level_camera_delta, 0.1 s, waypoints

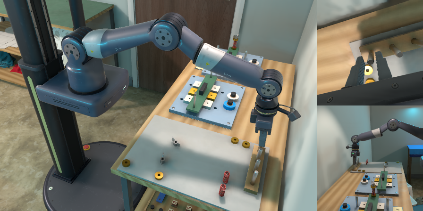R 358 672 668, 13 99 -6, -40 0 -92, 24. Base. Camera 1531, 0 62 79, 100 -1 0

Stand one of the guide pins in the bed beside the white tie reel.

R501510500500500500500 B500500500
